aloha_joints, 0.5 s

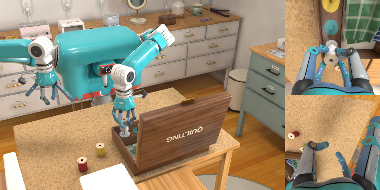R joints 106 86 -75 122 -63 94 94, 365 -296 199, 1 0 -100, -82 57 -1, 29, tips 0 -21 123, 96 0 108, 0 21 123, -96 0 109. L joints 120 16 -104 61 -52 76 107, 499 -37 106, 0 0 -100, 67 74 0, 27, tips 0 17 123, 21 0 123, 0 -24 123, -20 0 123. Torso joints 339. Base. Camera 1425 -346 794, -80 33 -50, 39 92 0
[2.088, 0.274, -1.821, 1.061, -0.904, 1.322, 1.865, 0.22, 0.000, 0.017, 0.123, 0.021, 0.000, 0.123, 0.000, -0.024, 0.123, -0.020, 0.000, 0.123, 1.850, 1.500, -1.316, 2.121, -1.107, 1.643, 1.645, 0.23, 0.000, -0.021, 0.123, 0.096, 0.000, 0.108, 0.000, 0.021, 0.123, -0.096, 0.000, 0.109, 0.339, 0.000, 0.000, 0.000]

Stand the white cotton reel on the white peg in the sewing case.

[2.069, 0.268, -1.831, 1.072, -0.915, 1.296, 1.873, 0.10, 0.000, 0.010, 0.120, 0.010, -0.003, 0.119, 0.000, -0.007, 0.116, -0.008, -0.003, 0.118, 1.850, 1.500, -1.316, 2.121, -1.107, 1.643, 1.644, 0.23, 0.000, -0.021, 0.123, 0.096, 0.000, 0.108, 0.000, 0.021, 0.123, -0.096, 0.000, 0.109, 0.339, 0.000, 0.000, 0.000]
